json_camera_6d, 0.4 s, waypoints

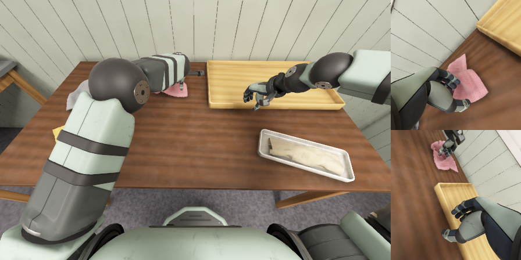R 213 -100 554, 0 56 83, -39 -76 52, 37, tips 12 14 105, 18 64 105, 4 64 105, -11 65 102. L -72 -217 683, -2 51 86, 24 84 -49, 37, tips 13 -14 105, 18 -64 106, 3 -64 105, -10 -65 103. Base. Head 0 55. Camera 524, 0 -57 -82
{"right": {"position": [0.213, -0.100, 0.554], "rotation": [-0.919, 0.325, -0.222, -0.393, -0.761, 0.516], "gripper": 0.037, "thumb": [0.012, 0.014, 0.105], "index": [0.018, 0.064, 0.105], "middle": [0.004, 0.064, 0.105], "ring": [-0.011, 0.065, 0.102]}, "left": {"position": [-0.072, -0.217, 0.683], "rotation": [0.971, -0.197, 0.138, 0.240, 0.840, -0.486], "gripper": 0.037, "thumb": [0.013, -0.014, 0.105], "index": [0.018, -0.064, 0.106], "middle": [0.003, -0.064, 0.105], "ring": [-0.010, -0.065, 0.103]}, "base": [0.000, 0.000, 0.000], "head": [0.001, 0.961]}

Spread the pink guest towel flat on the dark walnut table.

{"right": {"position": [0.219, -0.099, 0.554], "rotation": [-0.892, 0.371, -0.257, -0.451, -0.739, 0.500], "gripper": 0.037, "thumb": [0.013, 0.014, 0.105], "index": [0.018, 0.064, 0.105], "middle": [0.003, 0.064, 0.105], "ring": [-0.011, 0.065, 0.102]}, "left": {"position": [-0.064, -0.217, 0.722], "rotation": [0.959, -0.230, 0.164, 0.281, 0.828, -0.485], "gripper": 0.037, "thumb": [0.013, -0.015, 0.105], "index": [0.018, -0.065, 0.105], "middle": [0.003, -0.065, 0.105], "ring": [-0.010, -0.065, 0.103]}, "base": [0.000, 0.000, 0.000], "head": [0.000, 0.961]}
